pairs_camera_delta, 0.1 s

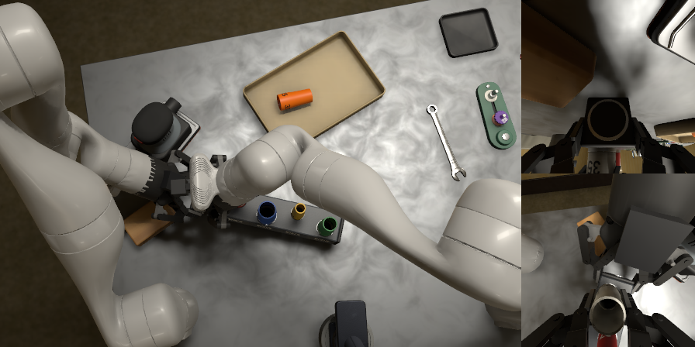R -96 47 1001, -38 22 90, -7 -98 21, 34. L -128 44 1058, 62 30 72, 23 -95 20, 60. Camera 1092, 0 -21 -98

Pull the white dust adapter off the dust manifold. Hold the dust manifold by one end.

R: position x=-2 y=-2 z=-7 rotation rx=+0.0 ry=+1.4 rz=+9.0 grip=-34 | L: position x=+0 y=+1 z=+4 rotation rx=-0.1 ry=-0.6 rz=-0.4 grip=-10
